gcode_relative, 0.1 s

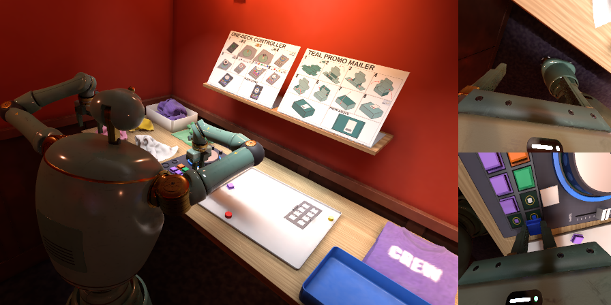R 480 -113 85, -1 0 -100, 95 -31 -1, 25. L 367 399 199, 0 1 -100, 0 -100 -1, 110. Base. Camera -504 -637 826, 81 32 -49, 42 -90 11

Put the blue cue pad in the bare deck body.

T1 G91 G1 X0.7 Y1.3 Z-4.1 A0.0 B0.0 C0.0 S0.0
